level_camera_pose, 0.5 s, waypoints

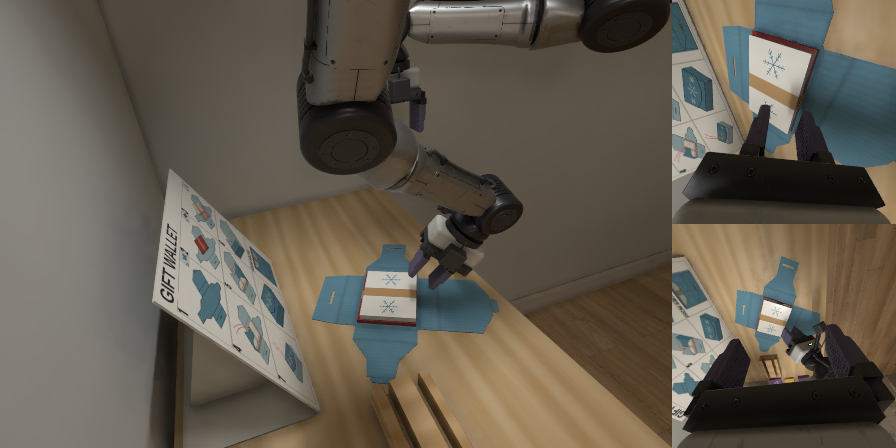R 82 214 724, 0 100 0, 95 0 31, 94. L 122 445 584, -57 81 11, 80 58 -15, 34. Base. Camera 516, -4 49 87, 100 9 0
R521554431500600500595500531094 L530611396443581511580558485034 B500500500

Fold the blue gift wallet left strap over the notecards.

L530602396443581511580558485034
